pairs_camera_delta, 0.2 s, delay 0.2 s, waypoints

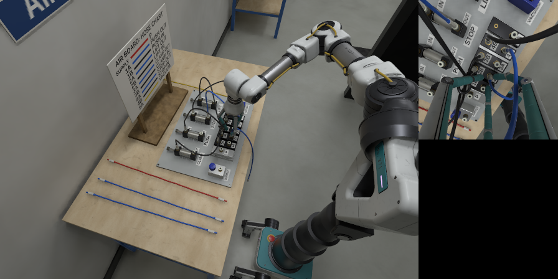R 101 -45 1105, 0 56 83, 94 27 -19, 27, tips 0 -19 199, 18 11 200, -16 9 200. Base. Camera 1841, -1 -56 -83

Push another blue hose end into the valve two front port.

position x=-40 y=-17 z=-61 rotation rx=-0.4 ry=+0.4 rz=-0.1 grip=-6 thumb thumb_x=+0 thumb_y=+3 thumb_z=-1 index index_x=-3 index_y=-2 index_z=-1 middle middle_x=+3 middle_y=-2 middle_z=-1 | base forward=+0 left=+0 turn_left=+0.0
